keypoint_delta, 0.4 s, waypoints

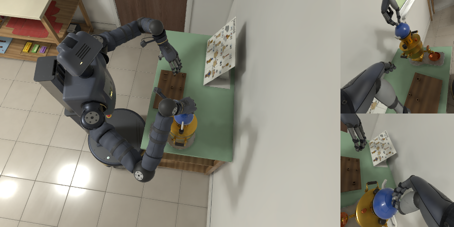R 82 932 427, 3 100 1, 80 -3 60, 5, tips 15 35 124, 23 54 125, 6 55 125, -10 43 56, -22 42 51. L -1 985 727, 0 100 0, -67 0 75, 96, tips 15 18 119, 21 -111 120, 4 -113 122, -13 -113 118, -28 -110 98. Base. Camera 1313, 1 92 40, 100 -1 0

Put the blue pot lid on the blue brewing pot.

R500501500495501496505501504t500496500i500504500m500504500r500499500l501500500 L500500500504500496497500503t500500500i500499500m500500500r500500501l500500500 B500500500
